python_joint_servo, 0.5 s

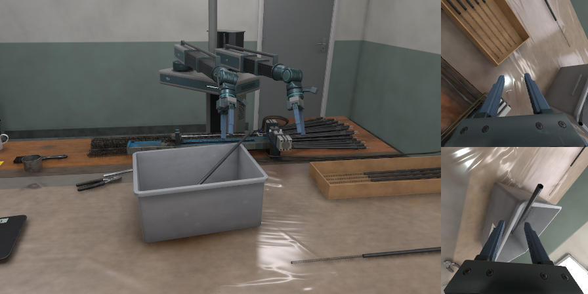R joints -56 225 235 -16 -51 86, 660 640 960, 53 40 -74, 23 78 59, 44. L joints 64 102 109 9 -58 -145, 400 823 938, 35 42 -84, 90 11 43, 44. Torso joints 650. Camera 1627 1362 1407, -73 -57 -38, -62 79 0
right.servo_j([-0.976, 0.225, 0.235, -0.282, -0.885, 1.503])
right.gripper.move(0.044)
left.servo_j([1.121, 0.102, 0.109, 0.158, -1.009, -2.528])
left.gripper.move(0.044)
torso.move(0.650)

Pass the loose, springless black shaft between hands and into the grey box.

right.servo_j([-0.912, 0.200, 0.211, -0.379, -0.716, 1.521])
